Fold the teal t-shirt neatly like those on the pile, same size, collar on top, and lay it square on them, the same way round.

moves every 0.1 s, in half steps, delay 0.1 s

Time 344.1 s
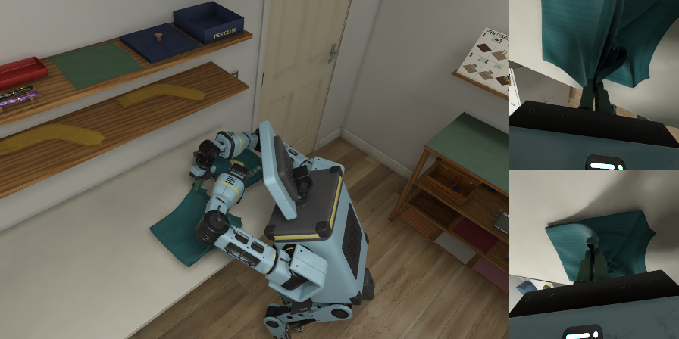C544 R464834550474593476566535566004e539800607 L497832516474593476566536566005e489774456

R517536519495500505500 L518538516495500505500
R516540517493500506500 L518540516495500505500
R516540515493500506500 L518540516495500505500
R513540513495500505500 L516540515495500505500
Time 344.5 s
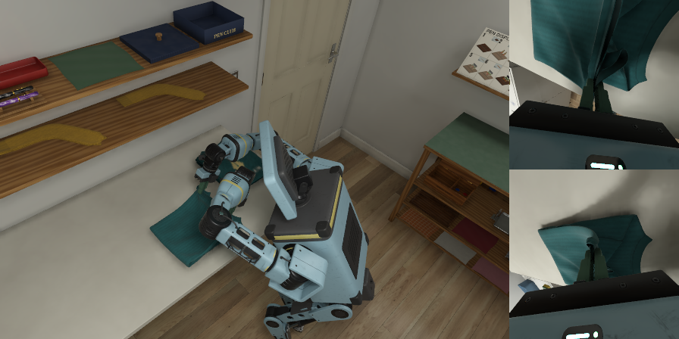C544 R468842554470591472565541564004e545806614 L501841520470591472565541565005e491778464

R513542513495500505500 L513540513496500507500
R513540511495500505500 L513540511495500505500
R508524508497500505500 L508526508497502503500
R502508501499500502500
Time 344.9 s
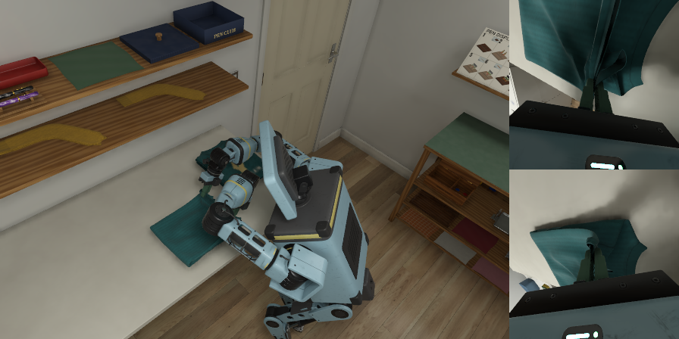C544 R470850556467589469563545563004e550811618 L504848522467589469563546563005e493782470

hold
hold
hold
hold
hold
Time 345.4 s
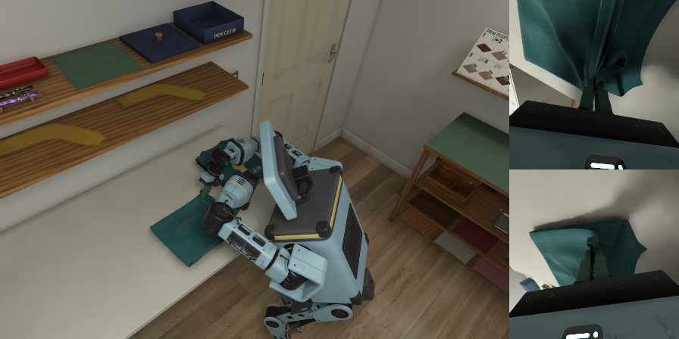C544 R470850556467589469563545563004e550811618 L504848522467589469563545563005e493782470

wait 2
R501508504498500500500 L503508503
R504516507499500502500 L506516507499498502500
R504520509497500503500 L508520508
R506518509497500503500 L508518508499500502500
R506518509497500503500 L506518509497500503500
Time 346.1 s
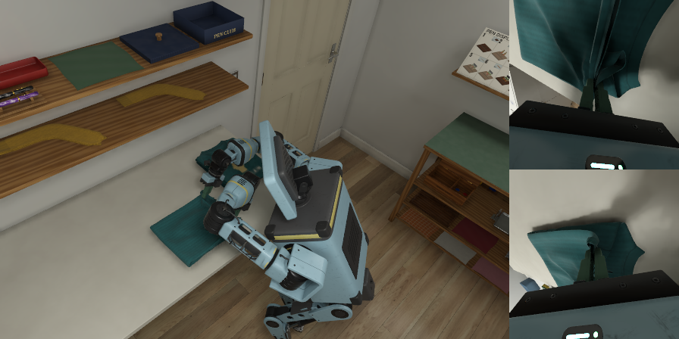C544 R471853558466588468563547562004e553813619 L505852524466588468562547563005e494784473

R504516507499500502525 L506518509497500503524e510504518
R501510506 L505512505
hold
hold
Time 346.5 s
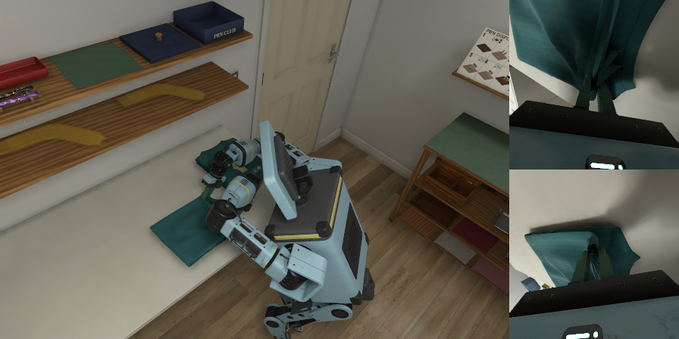C544 R472856559464587467562548562029e554815620 L506855525464587467561549562028e495785476

hold
hold
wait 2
L498500499
hold
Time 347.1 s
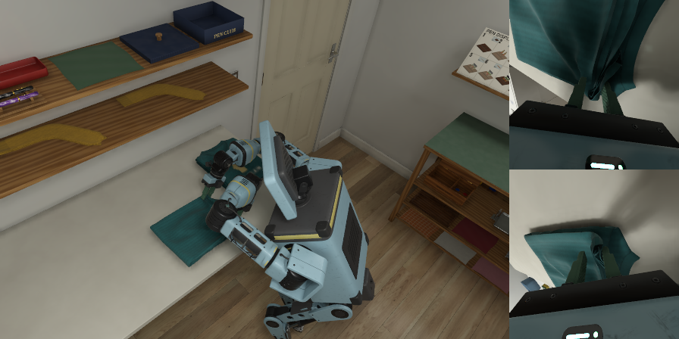C544 R472856559464587467562548562029e554815620 L506855525464587467562549562029e495785475

hold
hold
R510492508501500498503 L511492510503500497503
R520482514505500495508 L519482520505500495508e504504507
